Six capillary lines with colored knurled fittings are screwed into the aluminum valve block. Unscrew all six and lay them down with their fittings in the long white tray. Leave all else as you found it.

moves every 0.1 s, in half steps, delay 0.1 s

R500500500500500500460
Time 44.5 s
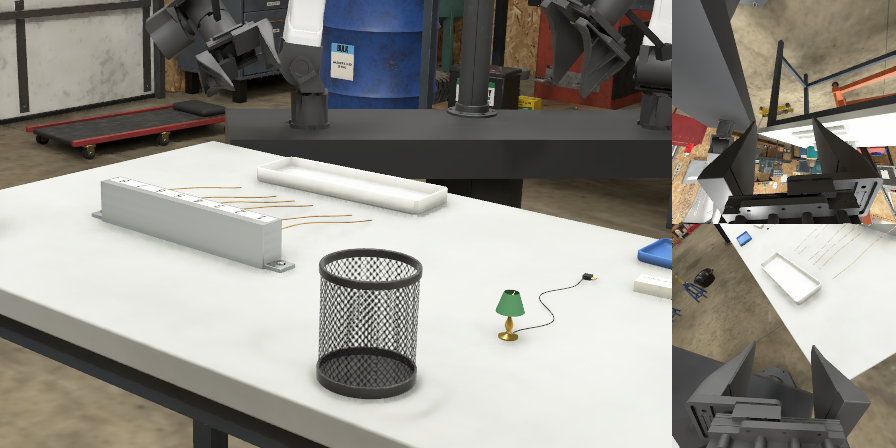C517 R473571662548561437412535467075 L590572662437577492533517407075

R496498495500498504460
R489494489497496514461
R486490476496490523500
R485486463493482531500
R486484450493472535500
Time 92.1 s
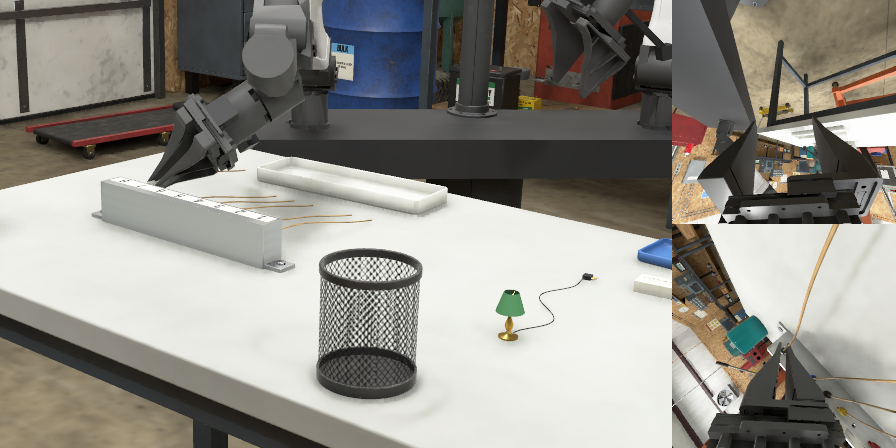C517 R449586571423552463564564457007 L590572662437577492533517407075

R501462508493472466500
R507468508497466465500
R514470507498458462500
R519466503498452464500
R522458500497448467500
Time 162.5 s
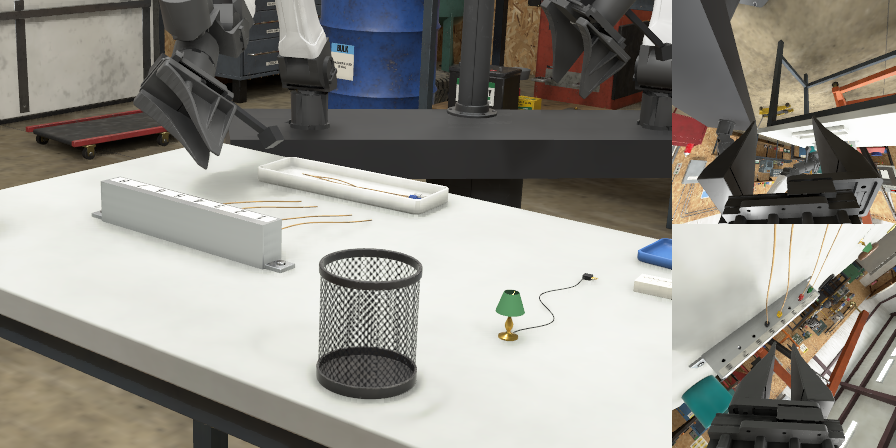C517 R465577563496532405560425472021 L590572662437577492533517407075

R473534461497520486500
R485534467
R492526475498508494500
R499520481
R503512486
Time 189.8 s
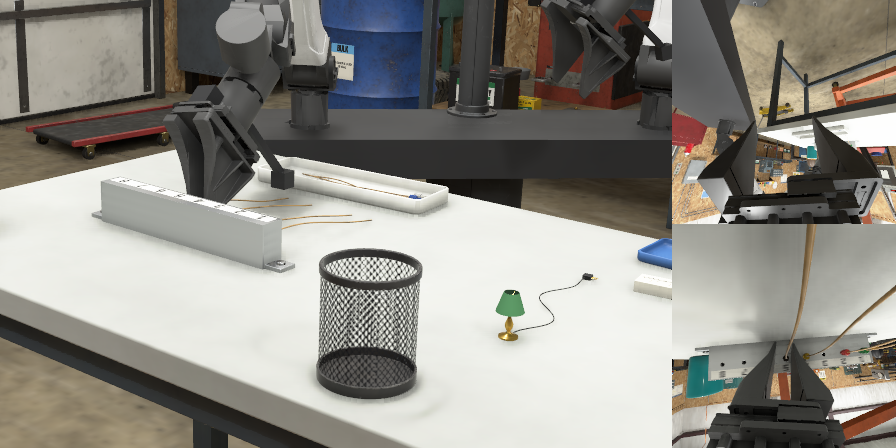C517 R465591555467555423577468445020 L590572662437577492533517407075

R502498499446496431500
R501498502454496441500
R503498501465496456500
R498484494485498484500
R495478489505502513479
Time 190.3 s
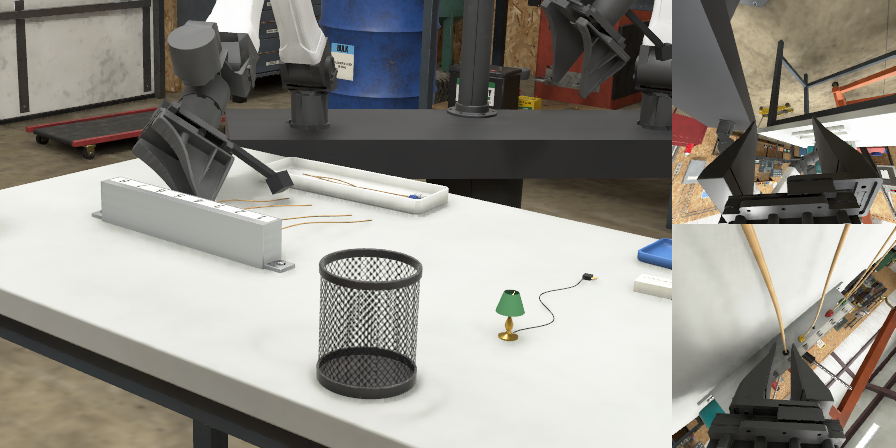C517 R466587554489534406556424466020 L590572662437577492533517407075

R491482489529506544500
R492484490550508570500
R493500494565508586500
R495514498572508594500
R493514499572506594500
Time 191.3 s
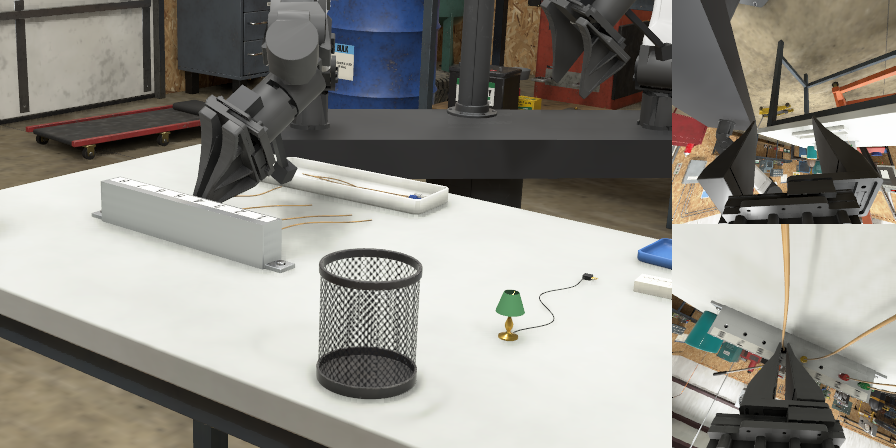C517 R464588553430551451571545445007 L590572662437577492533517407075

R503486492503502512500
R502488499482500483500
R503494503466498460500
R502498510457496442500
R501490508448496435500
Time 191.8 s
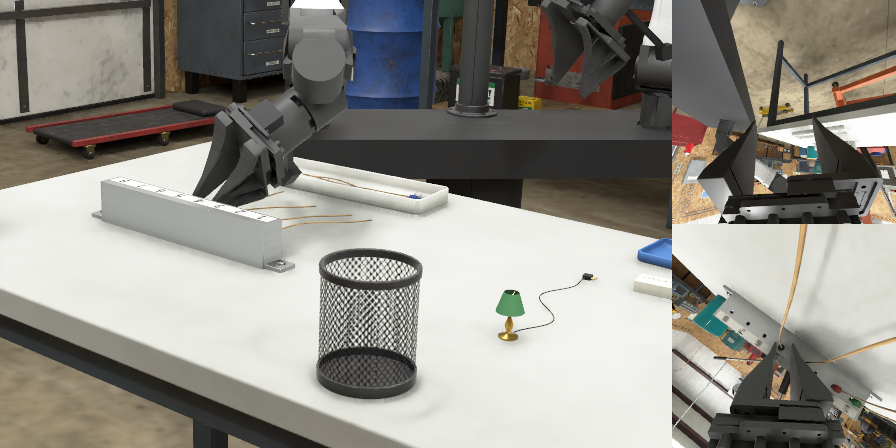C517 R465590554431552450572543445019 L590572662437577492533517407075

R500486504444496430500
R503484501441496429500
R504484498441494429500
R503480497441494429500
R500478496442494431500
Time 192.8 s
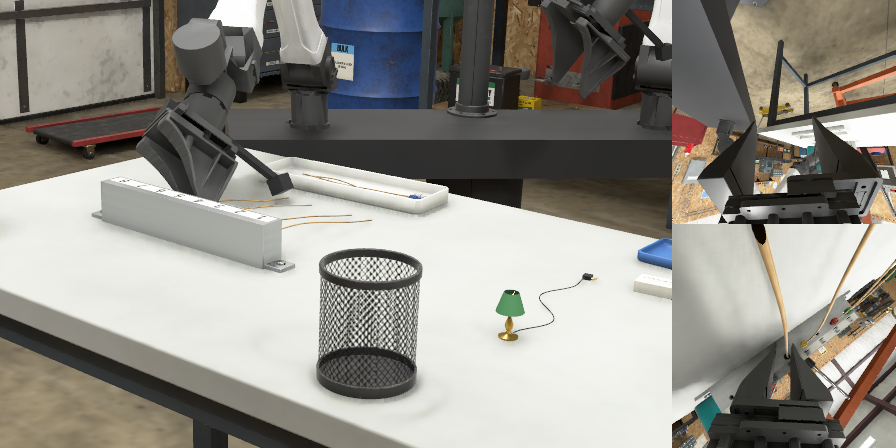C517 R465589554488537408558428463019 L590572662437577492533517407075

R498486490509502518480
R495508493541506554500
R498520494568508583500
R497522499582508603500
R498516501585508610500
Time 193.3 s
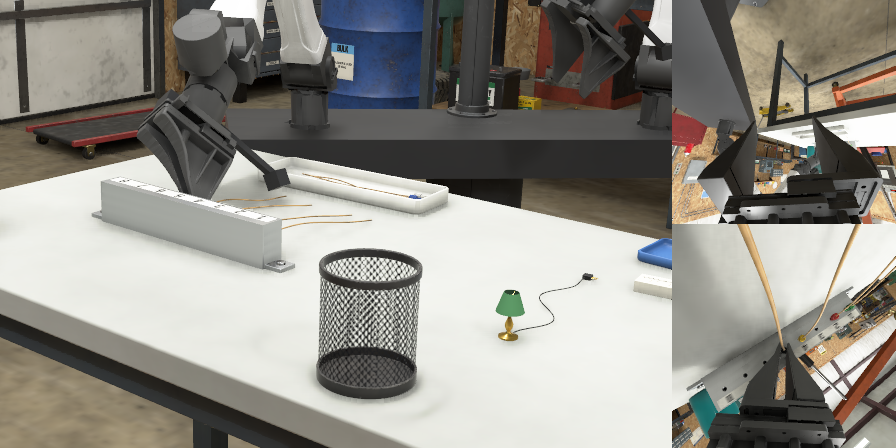C517 R465588553473550417574455449007 L590572662437577492533517407075

R497508497584508611500
R498496494578508607500
R499488492564508593500
R503482490546506572500
R508488493527504545500
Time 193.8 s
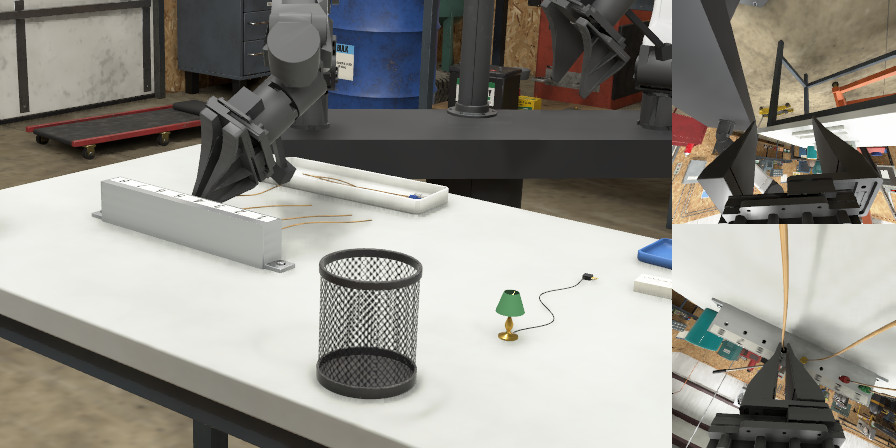C517 R464588553429550451570546445007 L590572662437577492533517407075

R507496495513502523500
R504510500506502509500
R505514502504500505500
R504510500
hold
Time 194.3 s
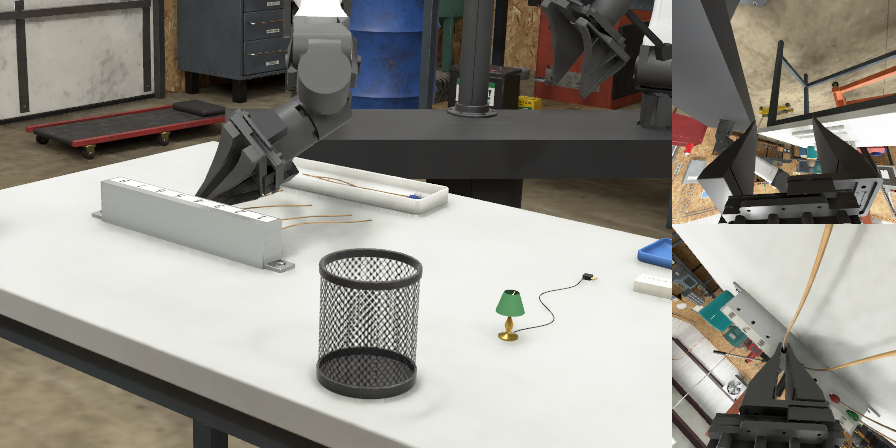C517 R464589553422546457563561451007 L590572662437577492533517407075

R501512502502502504500
hold
R503510501
hold
hold
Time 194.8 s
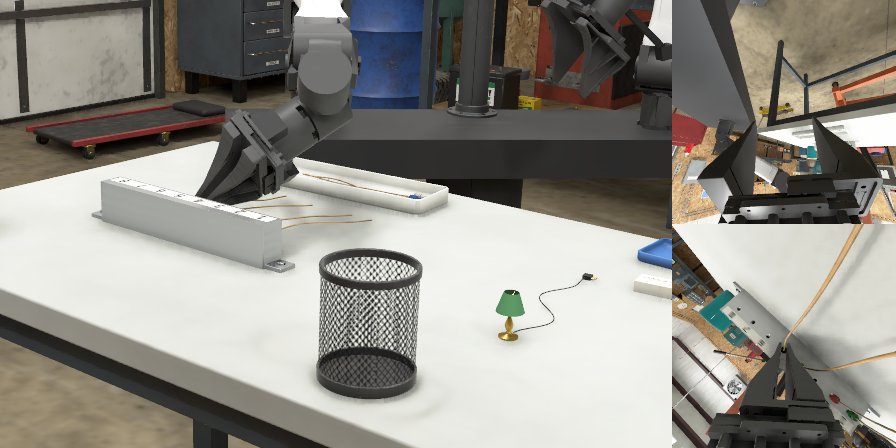C517 R464589554422545457562561451007 L590572662437577492533517407075

hold
hold
hold
hold
hold
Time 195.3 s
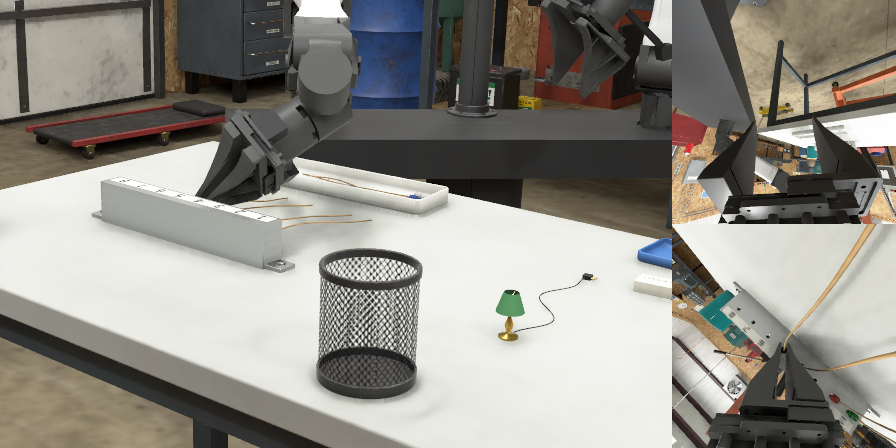C517 R464589554422545457562561451007 L590572662437577492533517407075

hold
hold
hold
R499500503489500489512
R499492503477500475500
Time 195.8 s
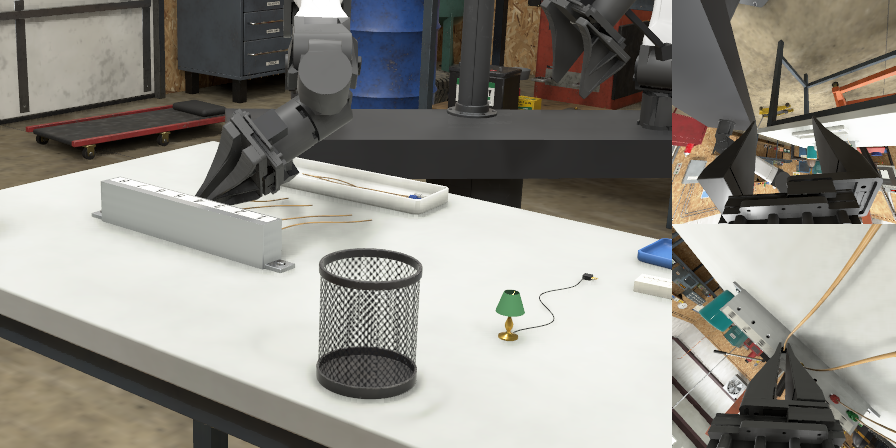C517 R464589554422545457562561451007 L590572662437577492533517407075

R506496509464498454500
R505494511454498441500
R504490509446498431500
R504486505443496428500
R504482500441496429500
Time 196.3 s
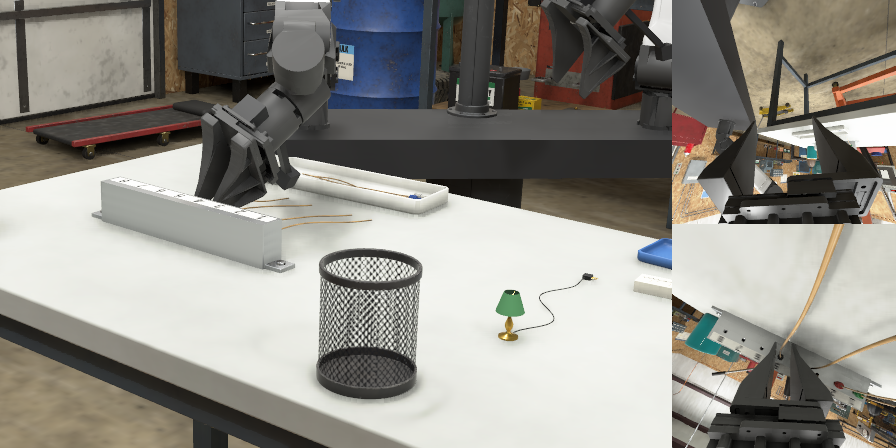C517 R465592556442558443578521441019 L590572662437577492533517407075

R506482498441496429500
R506482498441496429500
R505476496441496429500
R501486497442496431500
R499498498446496431500
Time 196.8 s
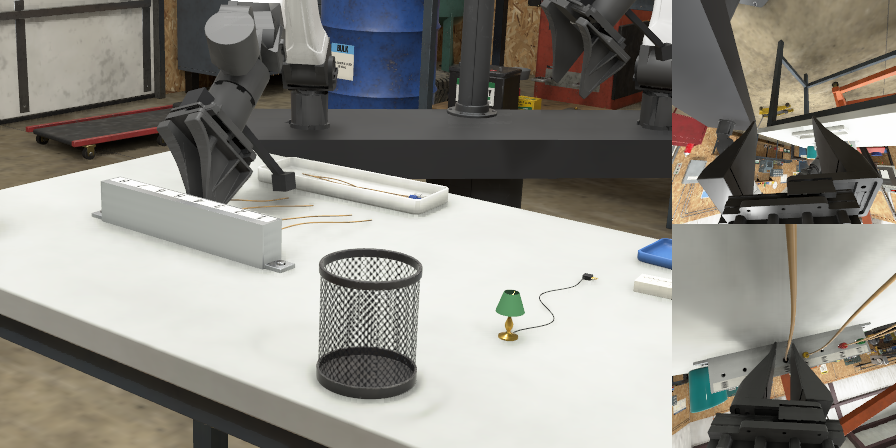C517 R466591555473552419573456448019 L590572662437577492533517407075

R501502502454496439500
R496502502506502509500
hold
hold
hold
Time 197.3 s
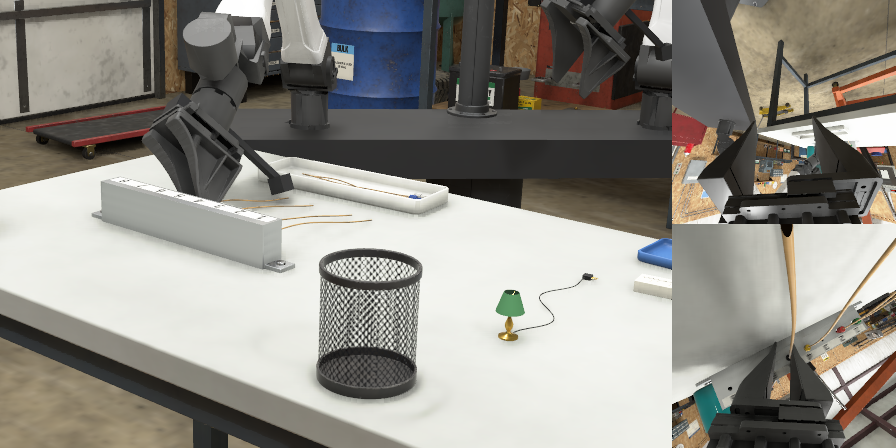C517 R466591555477548415570448451019 L590572662437577492533517407075

R500500500
R498496501503500501503
R497486503
R494474507497498499500
R490458508491498493500
R487448510483498485500
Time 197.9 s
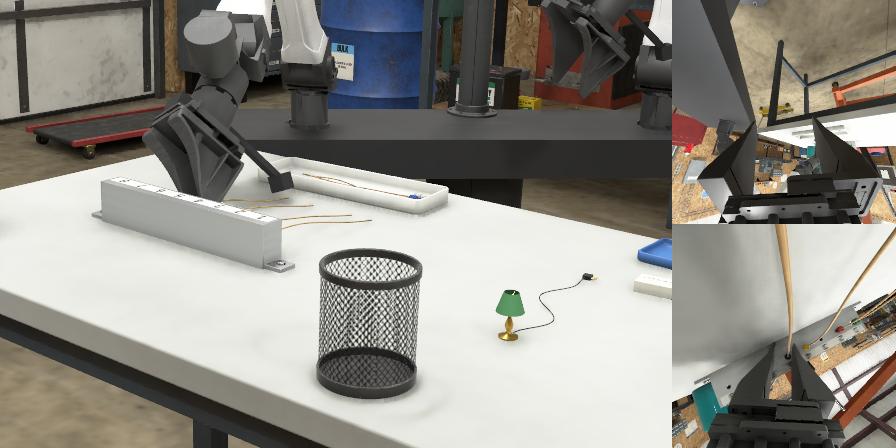C517 R465589555478547415570446453022 L590572662437577492533517407075

R482450509478500477500
R482470509475500471500
R487500512480498471500
R492512512483498474500
R495510509485498478500
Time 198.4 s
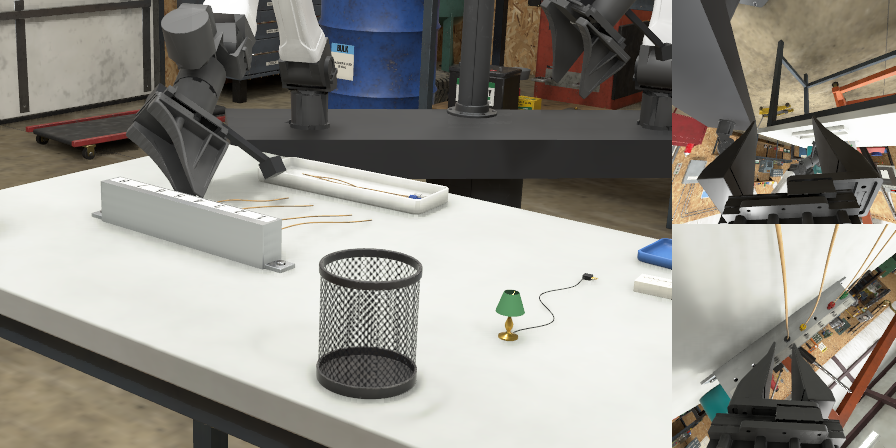C517 R463585557487539409559429461022 L590572662437577492533517407075

R496510506488500481500
R497516508494500485500
hold
R499522507501500493500
hold
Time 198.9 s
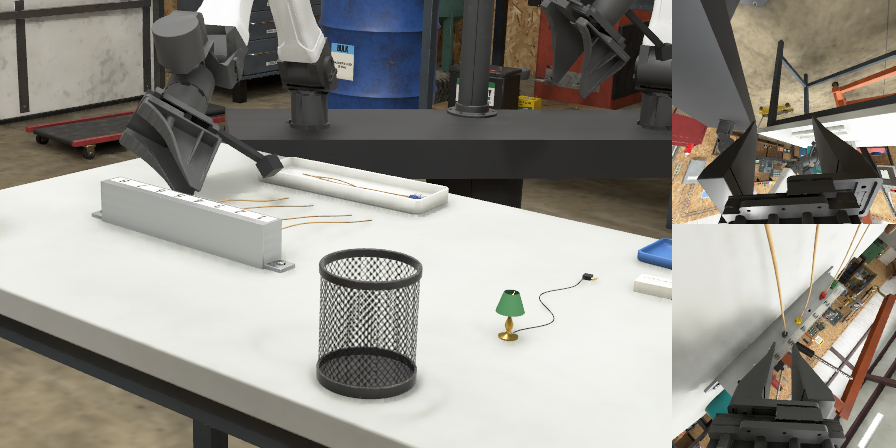C517 R462584558490533406553422467022 L590572662437577492533517407075

hold
hold
R498516505501500497500
R500516504
R502516504498500496500
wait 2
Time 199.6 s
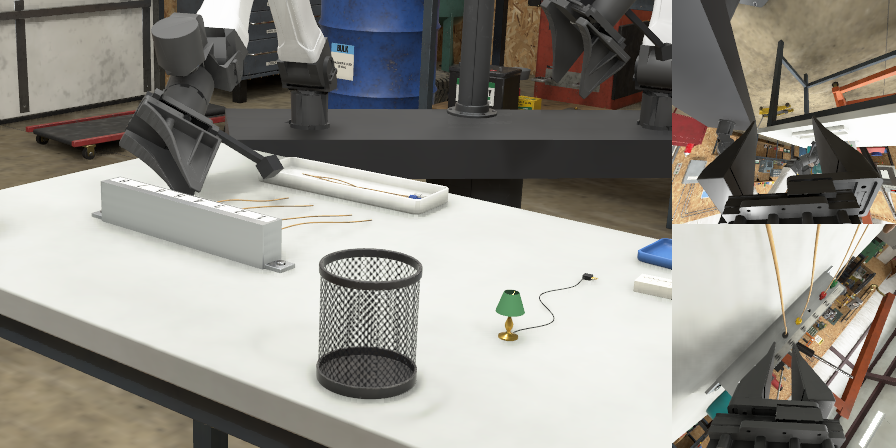C517 R462585558491532406552421468022 L590572662437577492533517407075

R500514504
hold
R500514500
R504512490499502498500
R507512480497502499500
R508514473
R516512470496502502500
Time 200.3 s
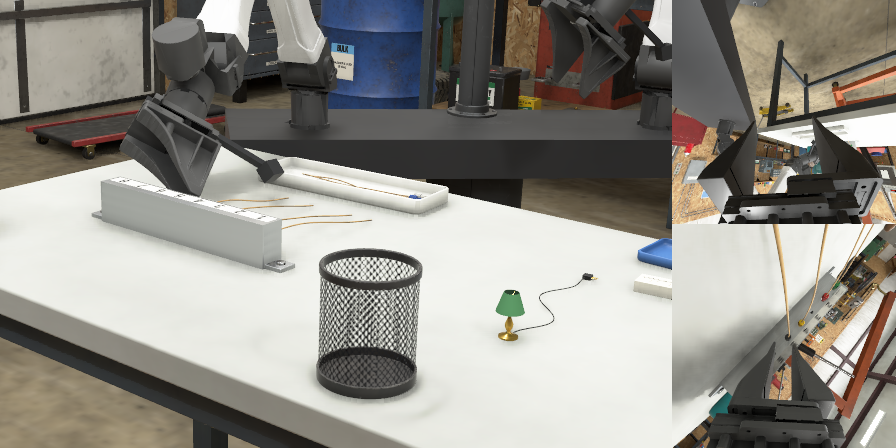C517 R463587557490533406551421467022 L590572662437577492533517407075

R517508474
R515506479
hold
hold
R501504493499500498477
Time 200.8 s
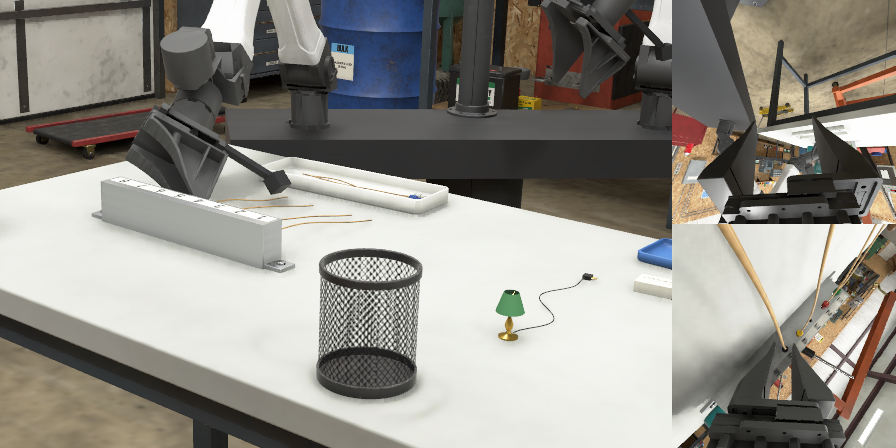C517 R465588554489531406552421468022 L590572662437577492533517407075

hold
R501504493
hold
hold
hold
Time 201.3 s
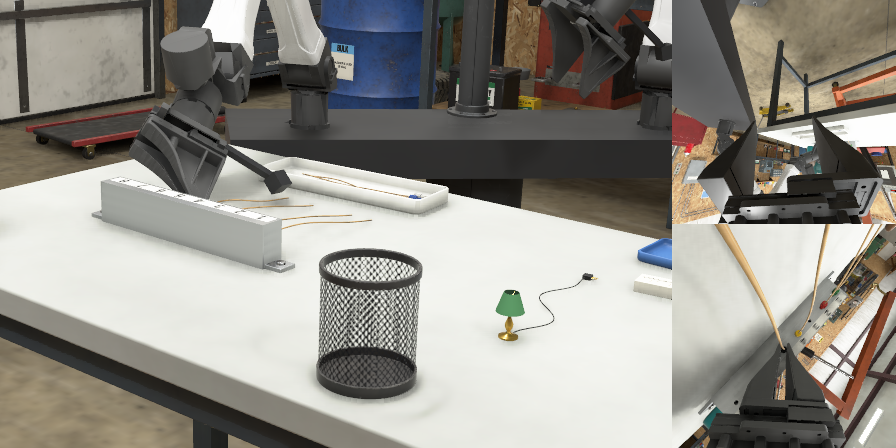C517 R465587553490531406552421468007 L590572662437577492533517407075

R499492492514504524500
R495482489534506551500
R494498491558508578500
R494518496572508592500
R496518500577508598500
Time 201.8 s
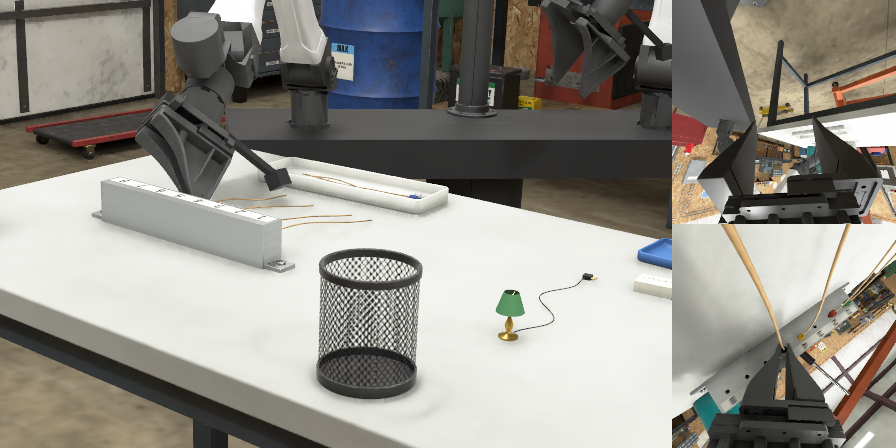C517 R465588553477546415570447452008 L590572662437577492533517407075

R498516501578508602500
R500508500578508602500
R502500499575508599500
R506494498561506586500
R507490495544506566500
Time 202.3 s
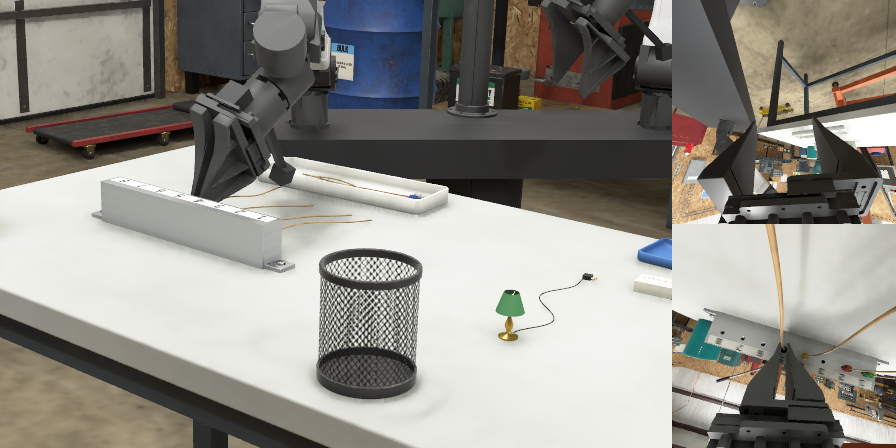C517 R464589553434553447574535443008 L590572662437577492533517407075

R509504501530504542500
R509516507520502522500
R509518507
hold
hold
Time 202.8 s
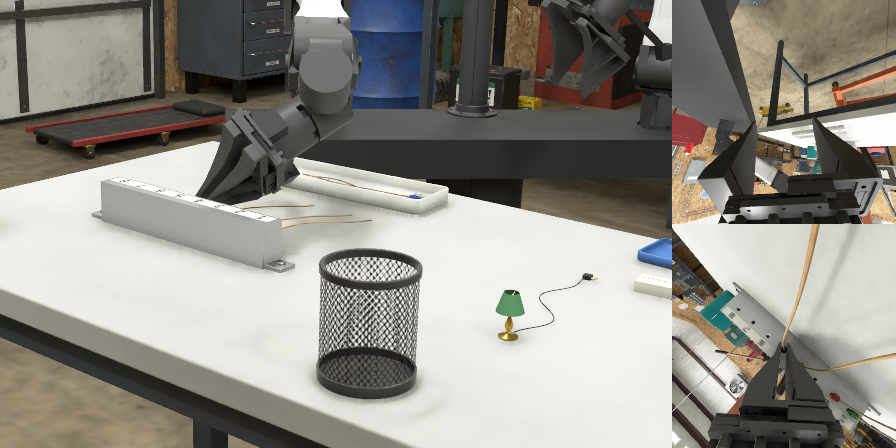C517 R464589554422545456563560450008 L590572662437577492533517407075

R509514505
hold
hold
R503500501492500490512
R497488499479500474500
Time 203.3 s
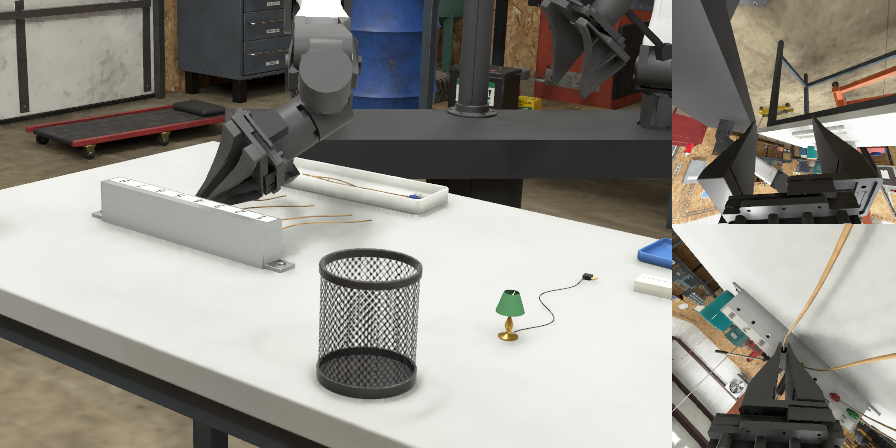C517 R464589554422545456563560450010 L590572662437577492533517407075

R500492504466498453500
R504492509456496440500
R504490509447496433500
R502486506444498430500
R502482499441498429500
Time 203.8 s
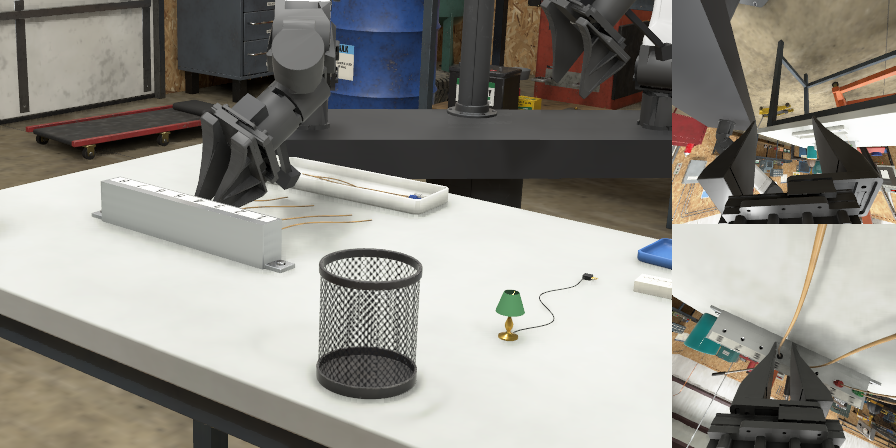C517 R465591555442557442578520441020 L590572662437577492533517407075

R501480497441496429500
R503474497440494432500
R502472495439494430500
R504488498444496430500
R502506504448496430500
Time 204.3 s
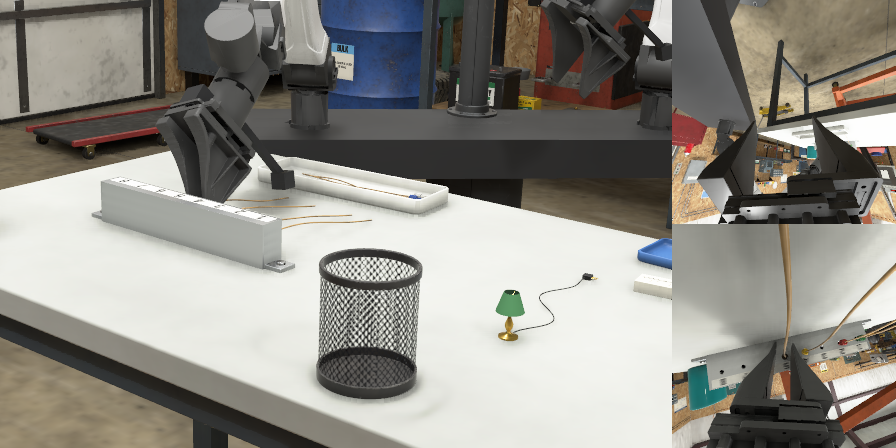C517 R465590554473551418573456448020 L590572662437577492533517407075

R501506508456496440500
R502498506465496456500
R503484497486500486500
R501478491509502518480
R495502493541506553500
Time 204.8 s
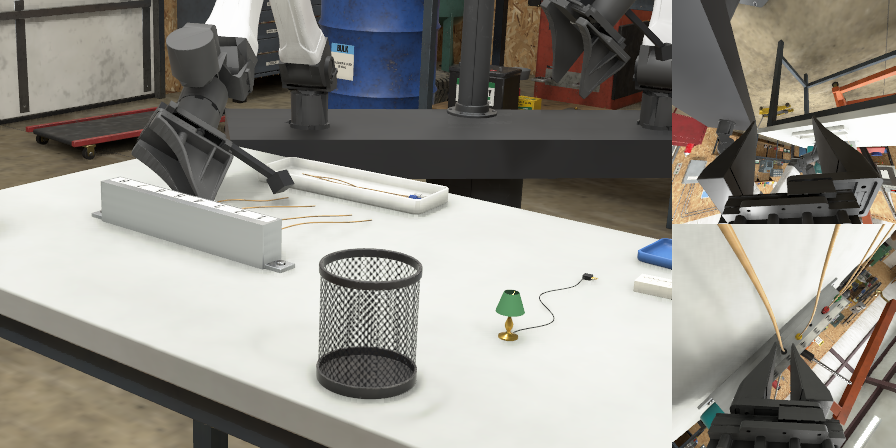C517 R466588554488534407556425465017 L590572662437577492533517407075

R495516498568508583500
R493518499582508601500
R491512499585508610500
R491504495584508611500
R493492492578510609500
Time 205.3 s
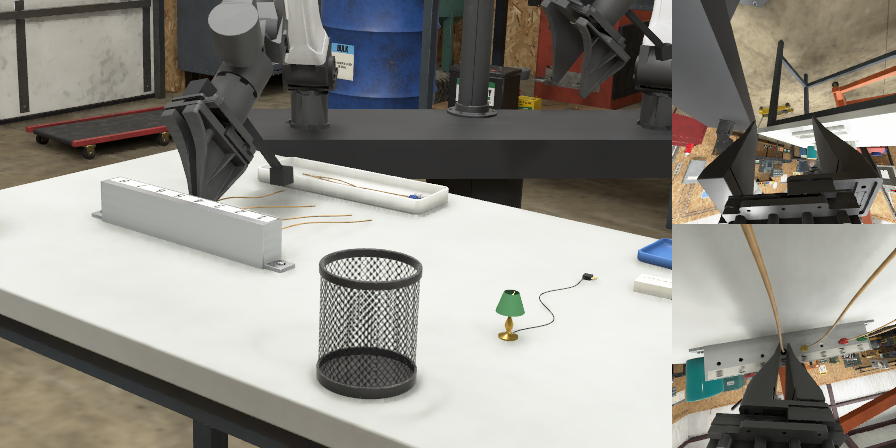C517 R465589554454557432581494441008 L590572662437577492533517407075

R495484487564508593500
R501478482544506571500
R505484485524502544500
R504494488
R503506492503500507500
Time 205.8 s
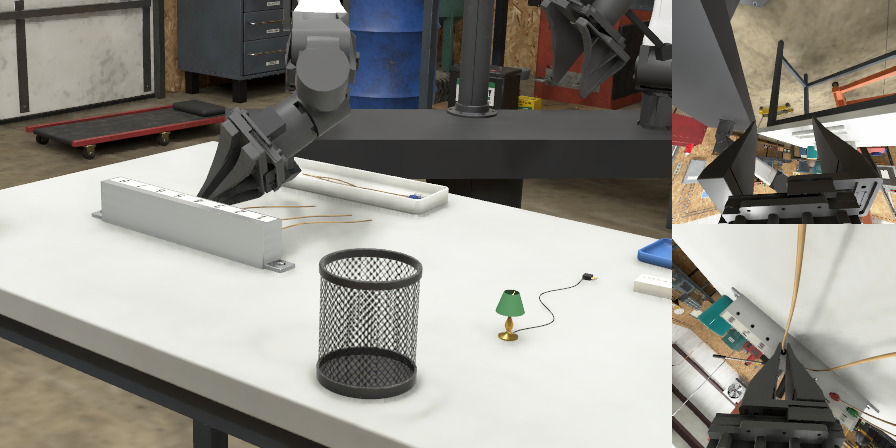C517 R464588554422545457562561450008 L590572662437577492533517407075

R504510494499500503500
R501506493
R501506493496500502500
hold
hold
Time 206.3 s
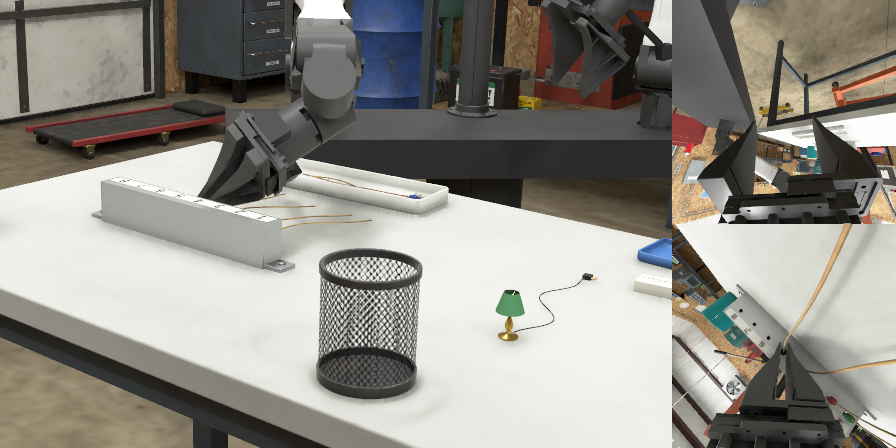C517 R464590555421545459561563452008 L590572662437577492533517407075

hold
hold
hold
hold
hold
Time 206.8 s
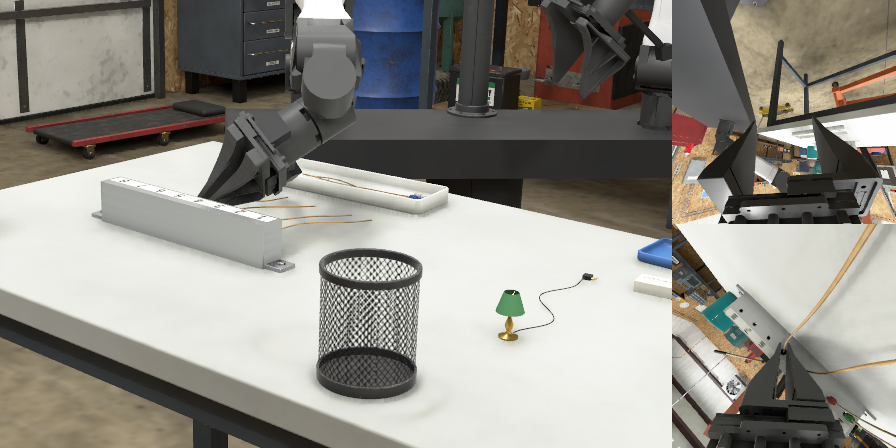C517 R464590555421545459561563452008 L590572662437577492533517407075

hold
hold
hold
hold
R499502498486500486512
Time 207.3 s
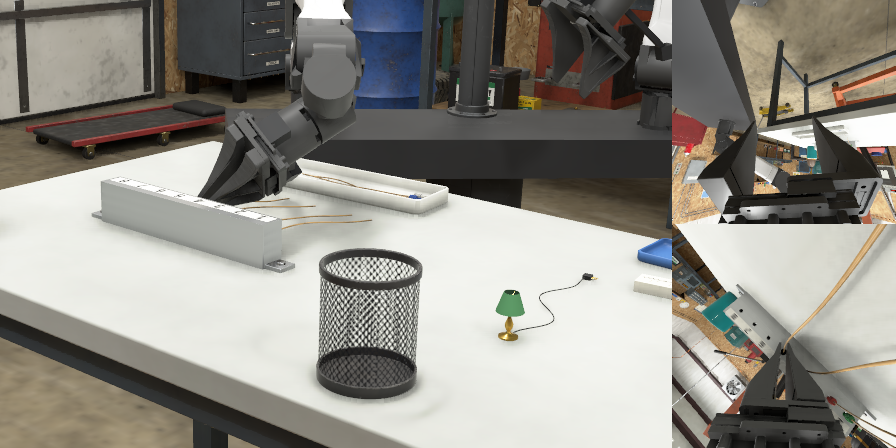C517 R464590555421545459561563452008 L590572662437577492533517407075

R500498504475500471500
R504500509463498452500
R503492507452496440500
R503486503444496432500
R504480498439498430500
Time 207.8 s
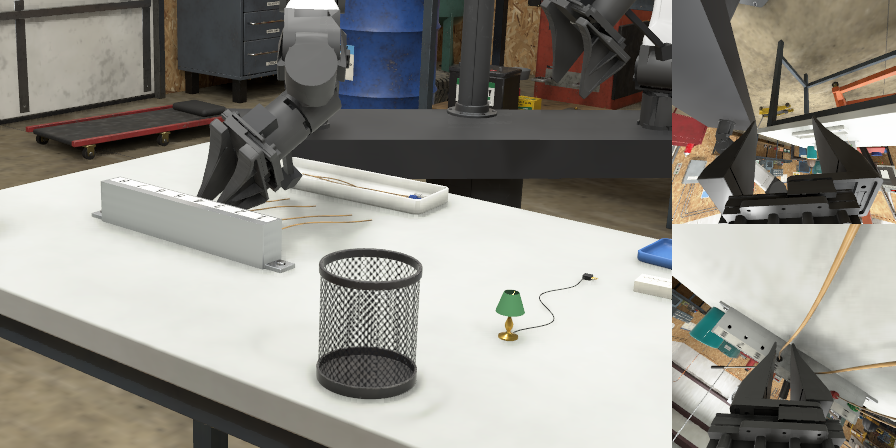C517 R465593556435556448575534443020 L590572662437577492533517407075

R505480496439498430500
R506480493441496429500
R505478496441496429500
R501472493439496430500
R500480494441496429500
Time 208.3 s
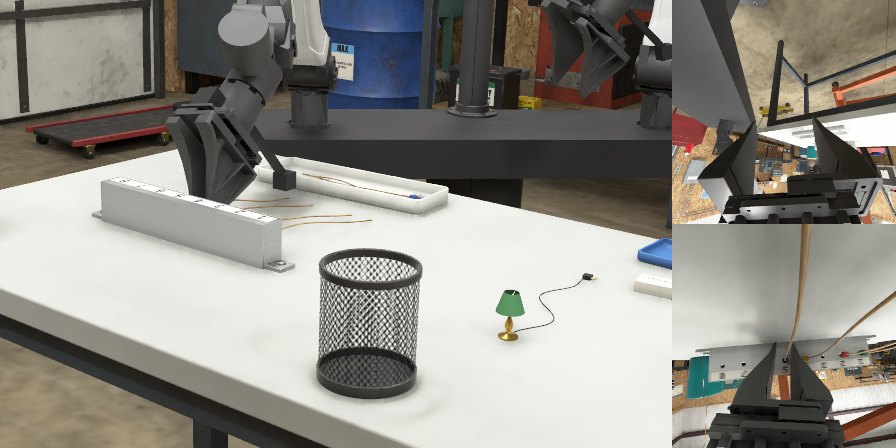C517 R466591555467555424577469444020 L590572662437577492533517407075

R498492496446496431500
R500500500501500502500
hold
hold
hold
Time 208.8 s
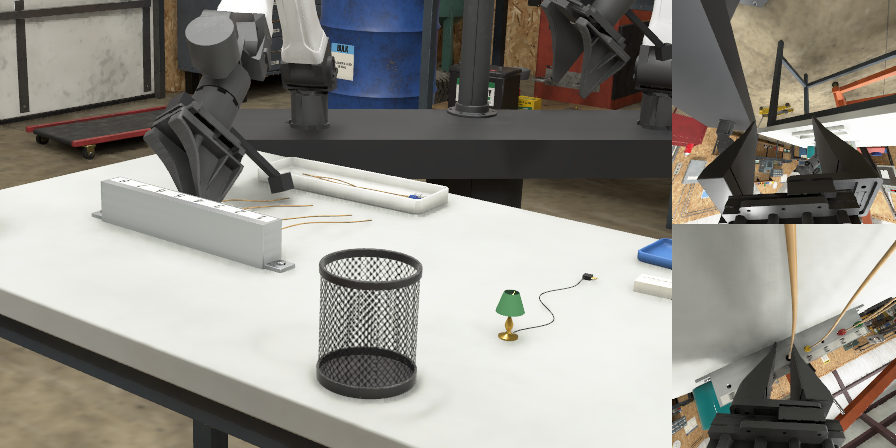C517 R466591555475550417571451450020 L590572662437577492533517407075

hold
R498486501501500502503
R496472500
R493458503495500498500
R489444505488500492500
R486442508481498484500
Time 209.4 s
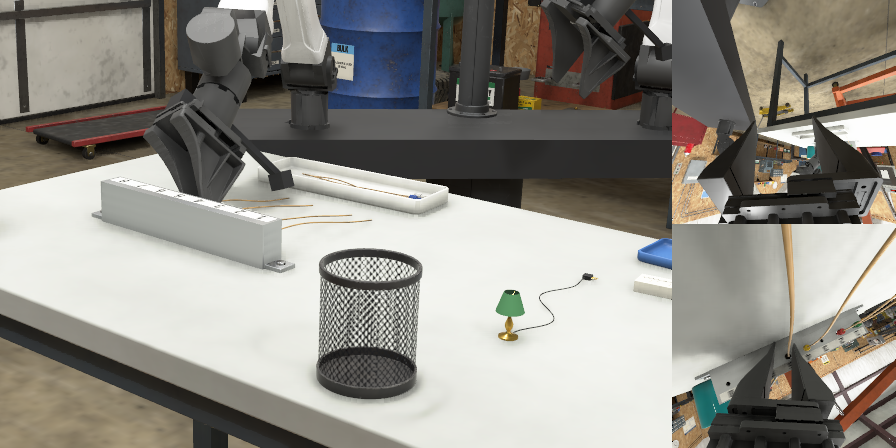C517 R465589555476549416571450450023 L590572662437577492533517407075

R483450511477498479500
R485466510478500479500
R489480509481500480500
R493490505487500484500
R495494504491500489500
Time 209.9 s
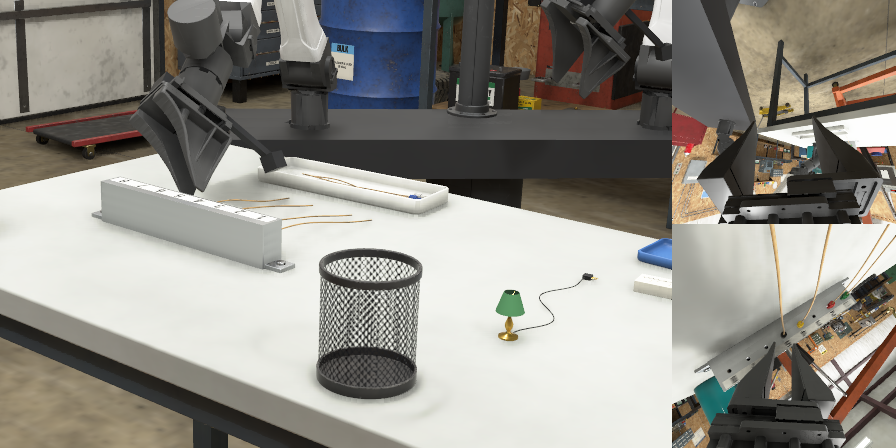C517 R463583557483542411563435458023 L590572662437577492533517407075

R496494502
hold
hold
hold
R499498503497500497500
R500498504
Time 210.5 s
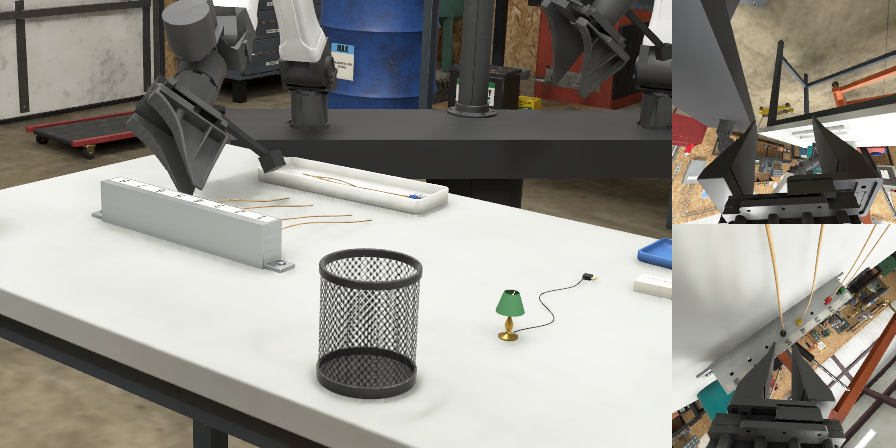C517 R463583557485540410561432460023 L590572662437577492533517407075

R500498504497500497500
hold
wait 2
R500514500499502498500
R503530497501502497500
R505530485499502498500
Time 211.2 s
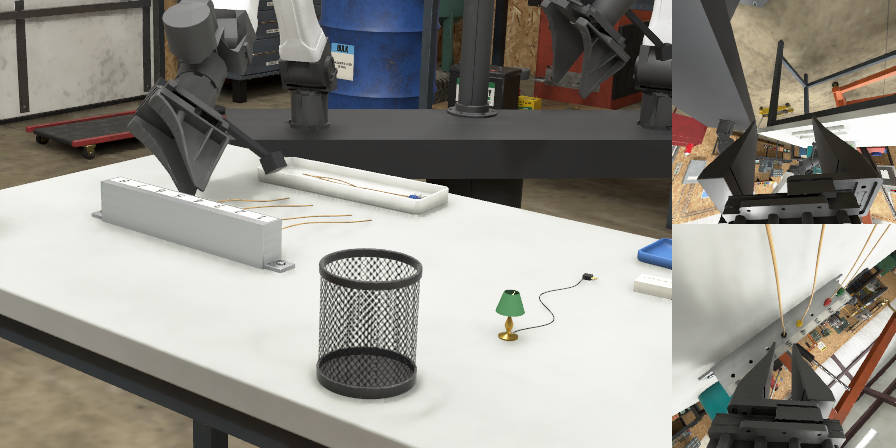C517 R463584557485540409561431460023 L590572662437577492533517407075

R504524477497502499500
R507518475
R510514477
R511510480
R508506484496500502500
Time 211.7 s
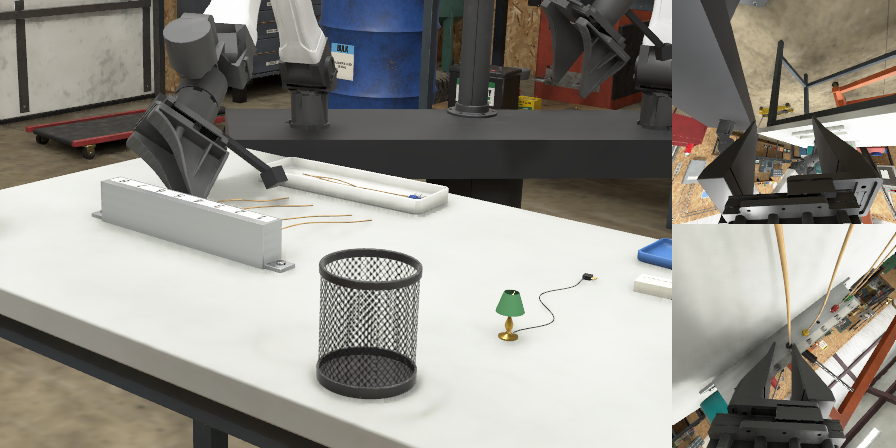C517 R464588554485540410560431459023 L590572662437577492533517407075

R506502487
hold
hold
R501498491497500499477
hold
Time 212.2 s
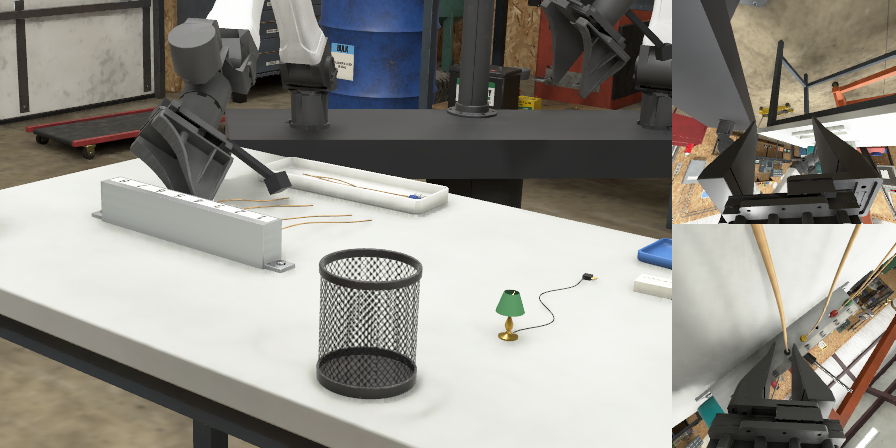C517 R465589553484539409560431460021 L590572662437577492533517407075

R503500492
hold
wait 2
R497492493513502521500
R498482490528504543500
R498498494549506567500
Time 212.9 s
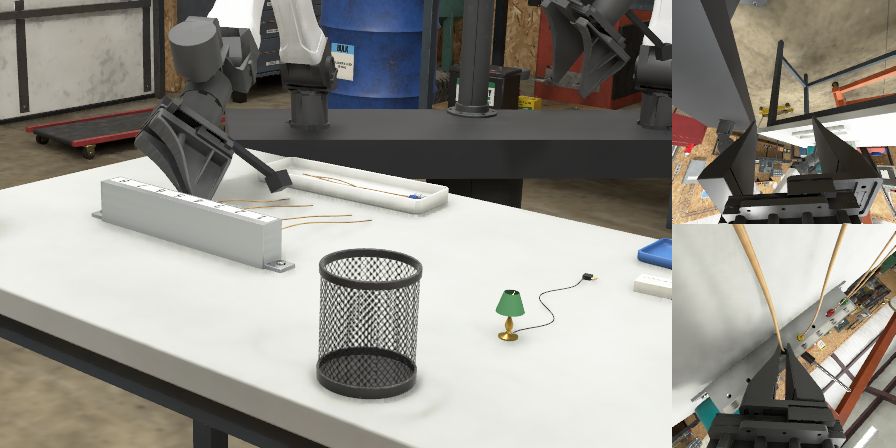C517 R465588553483541410563435458008 L590572662437577492533517407075

R499514498560506579500
R501518502567506585500
R502514506567506585500
R503512507558504574500
R505510507547502558500
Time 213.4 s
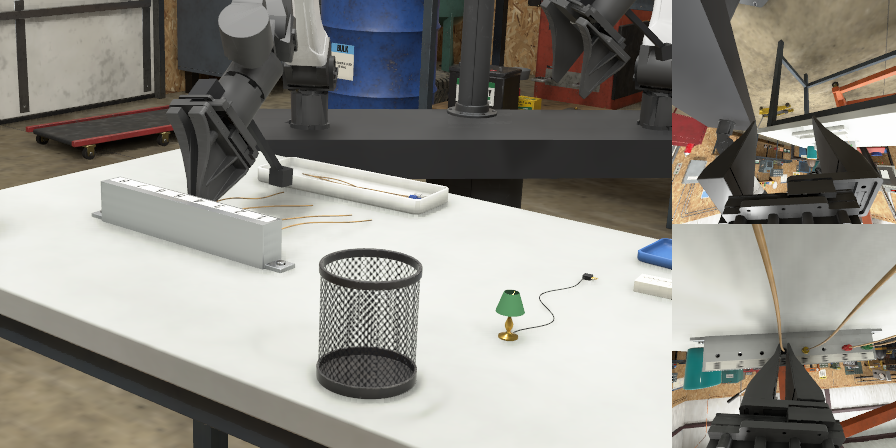C517 R465589553451556434580500440007 L590572662437577492533517407075

R505510507532502537500
hold
hold
hold
hold
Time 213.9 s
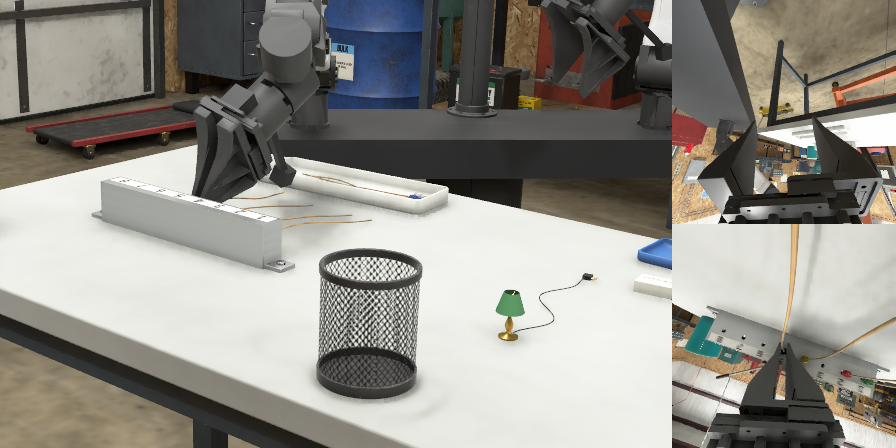C517 R465589553439555443577524441007 L590572662437577492533517407075

hold
R503494503494500491512
R502480499480500478500
R501476502466498460500
R502474504457496448500
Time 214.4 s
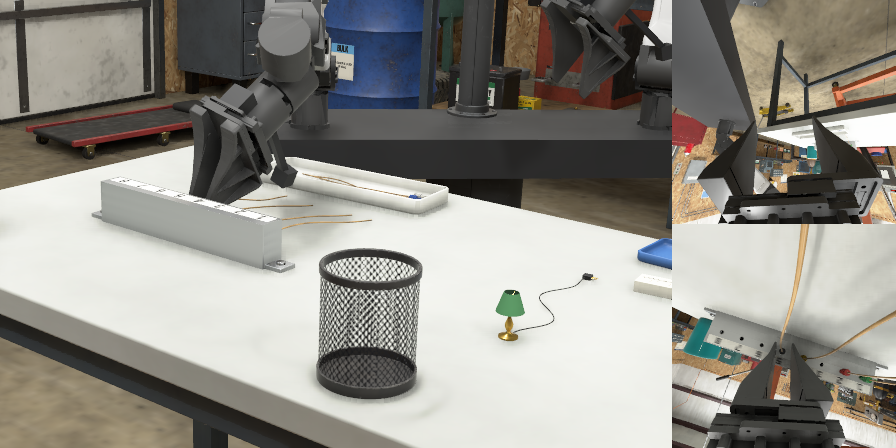C517 R465589553443556440579515440020 L590572662437577492533517407075

R495472504449496439500
R496470502443496433500
R496470502439494430500
R499478503442494431500
R502498504452494440500
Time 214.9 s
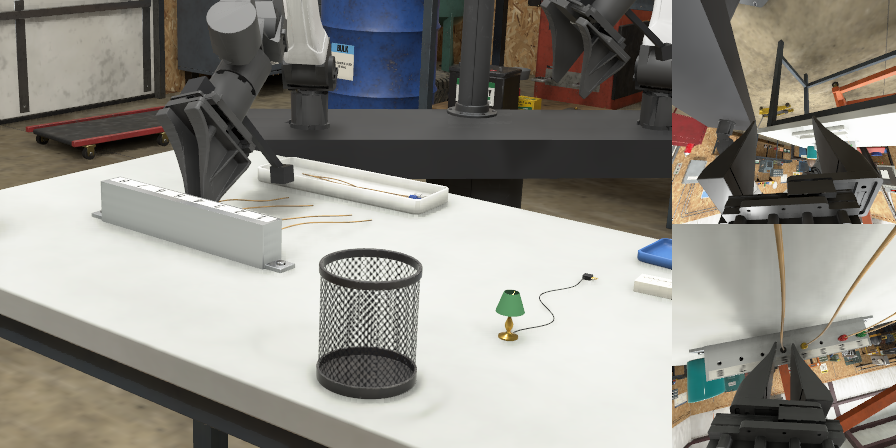C517 R465587554471551419574458448019 L590572662437577492533517407075

R502514504469496454500
R498494496485500484500
R497476486504502516480
R492496490532506547500
R496516495557506572500
